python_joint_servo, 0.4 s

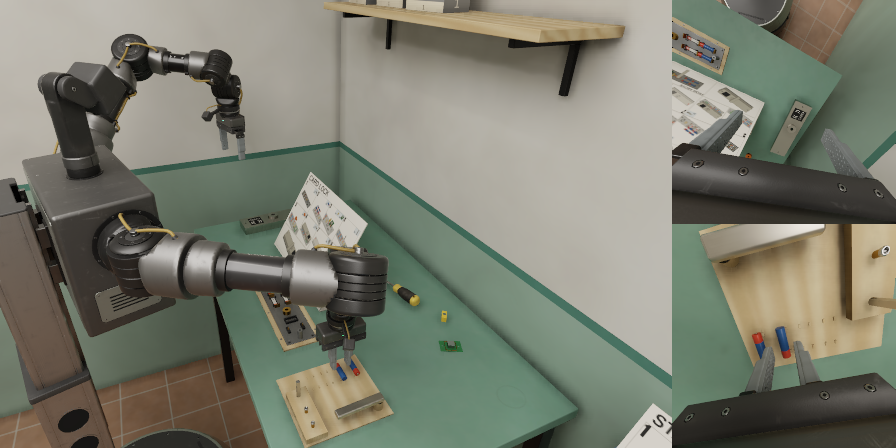R joints 95 52 -120 114 -65 -8 73, 435 -367 45, 0 0 -100, -97 24 0, 28. L joints 138 31 -134 93 -74 39 141, 537 335 365, 0 0 -100, 0 100 0, 110. Torso joints 743. Base. Camera -83 -1002 874, 54 69 -48, 79 -62 1
right.servo_j([1.652, 0.916, -2.097, 1.993, -1.126, -0.134, 1.277])
right.gripper.move(0.028)
left.servo_j([2.411, 0.547, -2.334, 1.618, -1.296, 0.678, 2.461])
left.gripper.move(0.110)
torso.move(0.743)
base.move(0.000, 0.000, 0.000)

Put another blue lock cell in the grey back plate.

right.servo_j([1.591, 0.905, -2.100, 1.951, -1.082, -0.170, 1.247])
